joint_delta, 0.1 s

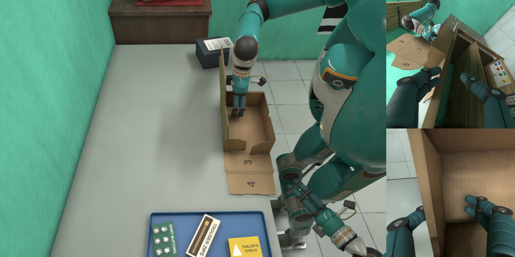R joints 54 42 -59 116 61 -96 -12, 349 -108 818, 1 1 -100, 2 100 1, 56, tips 0 -39 145, 12 35 145, -12 34 145. L joints -30 33 -3 106 128 -60 -88, 209 211 794, 47 -88 -9, -43 -14 -89, 36, tips 0 27 146, 12 -25 147, -12 -26 147. Torso joints 487. Base. Camera 514 585 1500, -1 -65 -76, -100 2 0

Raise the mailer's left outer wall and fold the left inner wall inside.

R499494490490489499501505t500499500i500505502m500506502 L524430530409520434334499t500500500i500500500m500500500 T499 B500500500
